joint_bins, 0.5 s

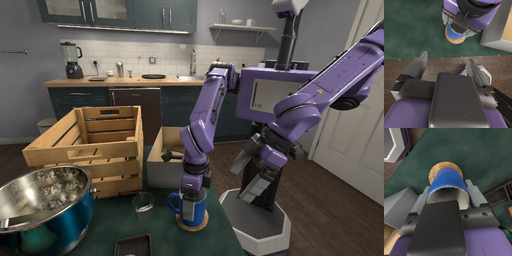R joints 110 -14 3 45 22 -75 -71, 650 -102 823, 1 -1 -100, 96 28 0, 80. L joints 133 3 29 84 1 -38 -26, 604 11 923, 26 -39 -88, -84 -55 0, 94. Torso joints 671. Camera 986 85 1225, -79 -47 -39, -52 85 3

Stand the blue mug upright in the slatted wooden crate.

149 131 134 134 133 109 135 190 128 128 128 128 128 128 128 255 128
